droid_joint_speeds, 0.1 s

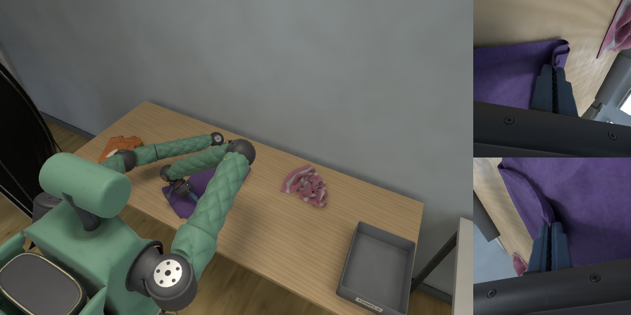R joints 96 -5 -127 95 -82 103 -80, 604 64 35, 0 -79 -62, 7 62 -78, 3. L joints 61 25 -69 66 110 -59 -158, 943 -3 30, -1 -79 -62, 0 -62 79, 3. Torso joints 699. Base. Camera -180 -585 1332, 63 34 -70, 49 -87 1

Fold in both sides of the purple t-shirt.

[-0.03, -0.06, 0.02, -0.07, 0.01, 0.02, 0.00, 1.00, -0.04, 0.02, 0.05, 0.01, 0.02, 0.04, -0.03, 1.00, 0.001, 0.000, 0.000, 0.00]
